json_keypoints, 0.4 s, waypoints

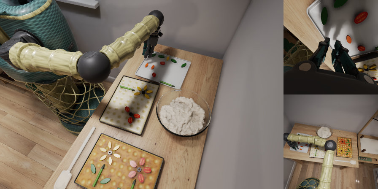R 668 87 75, -18 -12 -98, 54 -84 0, 17. Camera 836 -698 802, -15 54 -83, 98 22 -4
{"arm": {"points": [689.9, 101.6, 192.2, 657.9, 102.8, 75.1, 677.9, 71.4, 75.2]}}

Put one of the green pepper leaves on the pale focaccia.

{"arm": {"points": [705.9, 164.2, 181.3, 670.3, 157.2, 65.4, 695.0, 129.4, 65.5]}}
